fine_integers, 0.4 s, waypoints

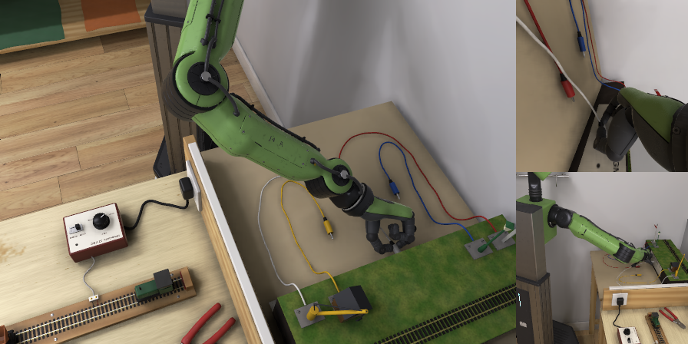R 468 -580 42, 43 -59 -68, 85 51 9, 2, tips 18 35 106, 19 58 108, 7 45 63, -11 43 56. Base. Camera 198 -984 841, -3 56 -83, 98 16 7
46799,-58033,4234,11994,20291,-4065,166,1838,3464,10646,1864,5765,10834,664,4494,6270,-1054,4278,5585,0,0,0

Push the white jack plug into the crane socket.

46826,-58490,4277,12110,20132,-3938,49,2091,5563,9252,2331,3674,9320,667,4430,6309,-1079,4295,5561,0,0,-3
